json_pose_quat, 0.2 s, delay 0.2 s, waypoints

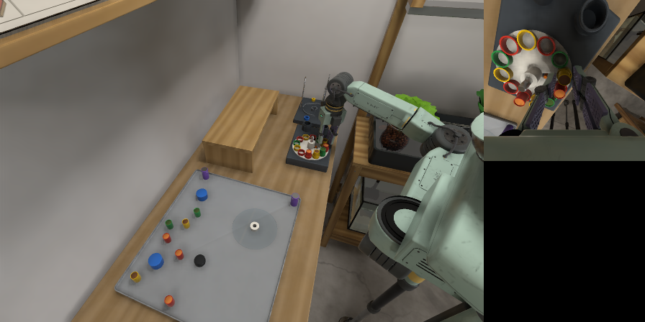R 583 -386 81, 0 0 -100, -62 -79 0, 30. Base. Camera 295 427 762, 49 -51 -71, -74 -67 -3
{"arm": {"position": [0.583, -0.386, 0.081], "rotation": [0.001, -0.945, 0.327, 0.000], "gripper": 0.030}, "base": [0.000, 0.000, 0.000]}

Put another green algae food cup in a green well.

{"arm": {"position": [0.575, -0.347, 0.120], "rotation": [-0.002, -0.945, 0.328, -0.002], "gripper": 0.036}}
